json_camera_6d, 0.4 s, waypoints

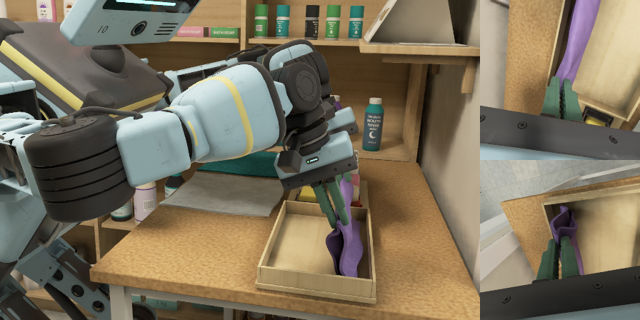R 149 87 728, 39 89 23, -90 32 30, 6. L 198 31 916, 36 93 7, -90 32 30, 4. Base. Camera 397, 2 -96 -27
{"right": {"position": [0.149, 0.087, 0.728], "rotation": [-0.190, 0.327, -0.926, -0.901, 0.316, 0.297], "gripper": 0.006}, "left": {"position": [0.198, 0.031, 0.916], "rotation": [-0.259, 0.174, -0.950, -0.898, 0.319, 0.303], "gripper": 0.004}, "base": [0.000, 0.000, 0.000]}

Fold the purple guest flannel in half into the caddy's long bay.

{"right": {"position": [0.135, 0.100, 0.734], "rotation": [-0.189, 0.330, -0.925, -0.894, 0.331, 0.301], "gripper": 0.007}, "left": {"position": [0.184, 0.045, 0.924], "rotation": [-0.262, 0.180, -0.948, -0.886, 0.344, 0.310], "gripper": 0.002}, "base": [0.000, 0.000, 0.000]}
